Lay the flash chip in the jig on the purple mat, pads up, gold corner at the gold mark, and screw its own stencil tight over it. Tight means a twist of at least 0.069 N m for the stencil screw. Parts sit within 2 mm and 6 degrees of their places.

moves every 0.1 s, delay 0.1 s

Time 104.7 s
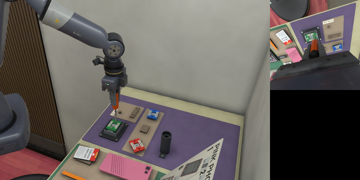C535 R485642441500600500545500589023e419531431

R500504499500552499500
R500504499500545499500
R500504499500535499500
R500504499500521499500
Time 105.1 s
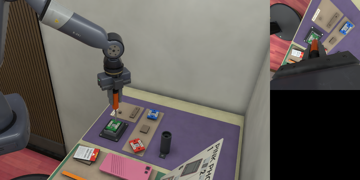C535 R485642441500600500591500541023e419531431

hold
hold
hold
R500504499500514500500
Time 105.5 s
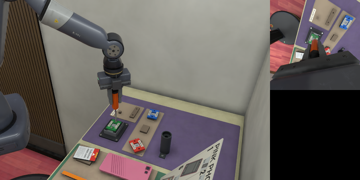C535 R485642441500600501595500530023e419531431

R500504499500528500500
R500504499500539500500
R500504499500547499500
R499504499500551499500
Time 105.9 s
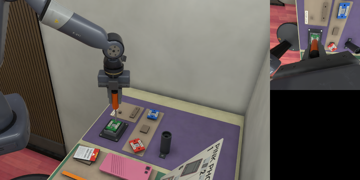C535 R485642441500600501599500489023e419531431

R499504500500552500500
R500504500500552500500
R499504500500551500500
R499504500500545500500
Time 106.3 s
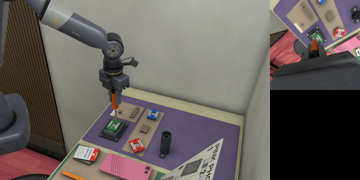C535 R485642441500600500568500426023e419531431

R499504499500536500500
R499504499500522500500
R499504499500511500500
hold
